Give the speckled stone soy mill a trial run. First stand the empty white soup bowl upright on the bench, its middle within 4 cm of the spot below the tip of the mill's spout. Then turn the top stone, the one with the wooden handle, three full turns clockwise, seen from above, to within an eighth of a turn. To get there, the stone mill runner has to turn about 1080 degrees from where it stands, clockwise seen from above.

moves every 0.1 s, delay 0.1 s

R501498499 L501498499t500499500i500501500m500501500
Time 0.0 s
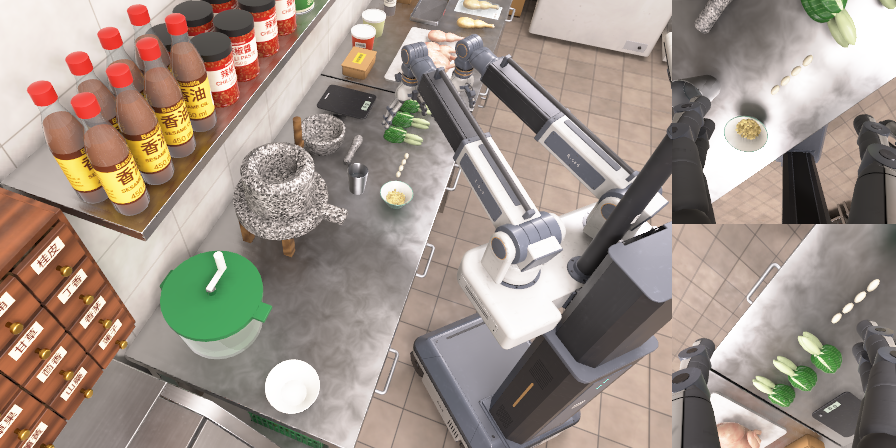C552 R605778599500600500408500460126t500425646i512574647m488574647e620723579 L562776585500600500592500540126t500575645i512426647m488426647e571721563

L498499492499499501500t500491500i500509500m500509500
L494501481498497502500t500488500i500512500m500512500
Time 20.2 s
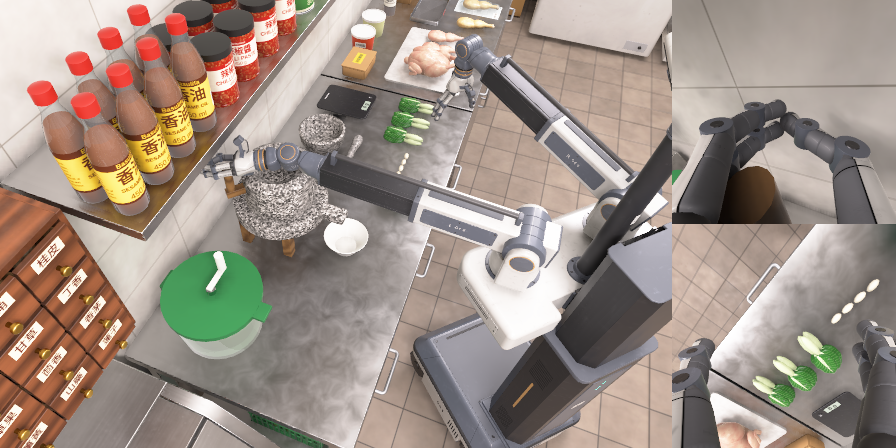C552 R605778599500600500408500460126t500425646i512574647m488574647e620723579 L409750503401512498501523597000t500503641i512495645m488495645e493744492

L507497560500509500500t500481488i500516491m500519490
L515498559500509500500t500490494i500509495m500512494
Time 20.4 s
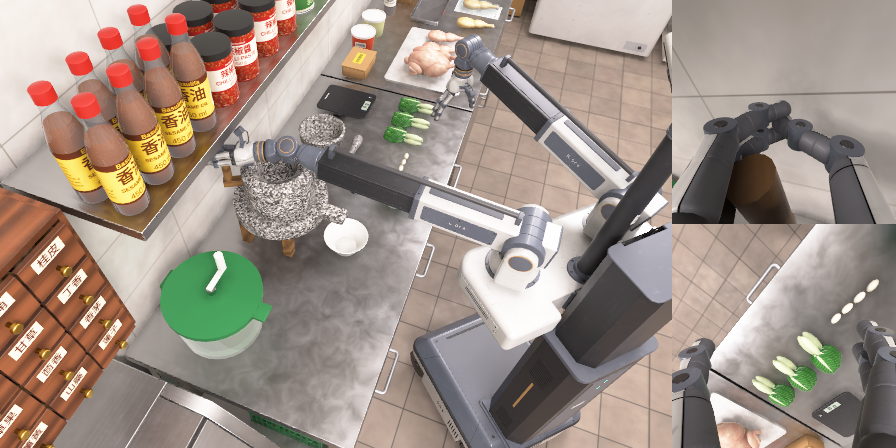C552 R605778599500600500408500460126t500425646i512574647m488574647e620723579 L409750514401512506508523597000t500497639i512498643m488498644e492744498

L523497557500508500500t500496497i500504498m500507497
R502499500 L530498553500507500500t500502501i500499501m500502500
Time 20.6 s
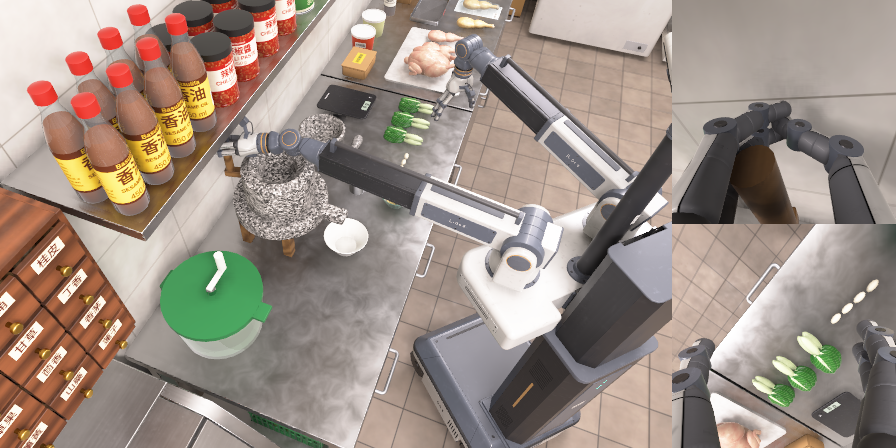C552 R605778599500600500408500460126t500425646i512574647m488574647e620723579 L412750525402513512515523596000t500498639i512498643m488498644e493744505

L537497549500506501500t500508503i500495502m500498502
L543498544500504501500t500508503i500495502m500498502
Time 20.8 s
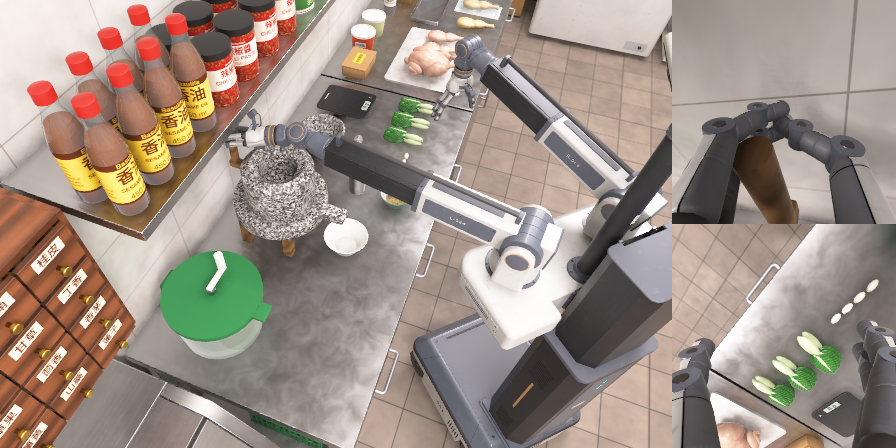C552 R605778599500600500408500460126t500425646i512574647m488574647e620723579 L417750535402513517519523595000t500499640i512496644m488496645e497744511

L549498538500503500500t500507503
L554497531
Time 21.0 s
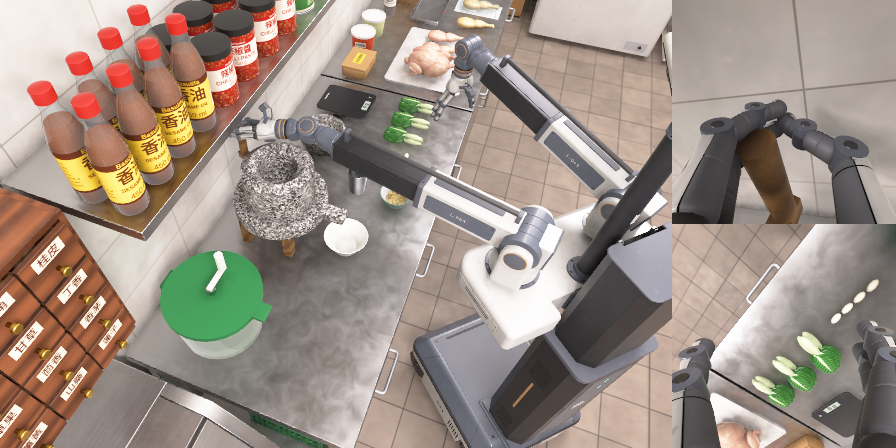C552 R605778599500600500408500460126t500425646i512574647m488574647e620723579 L425750544403512520522524595000t500504642i512493646m488492647e504744516

L557497523t500490495i500509496m500513494
L560498516t500477486i500519490m500524487
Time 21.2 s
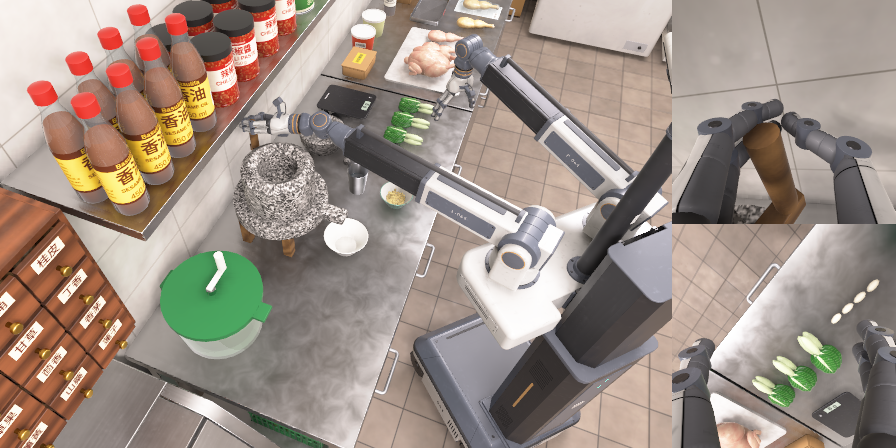C552 R605778599500600500408500460126t500425646i512574647m488574647e620723579 L436750549403512521523524594000t500506643i512491646m488491648e512744520

L561499508500498500500t500472482i500524487m500529484
L562499500500496500500t500480487i500519490m500522488
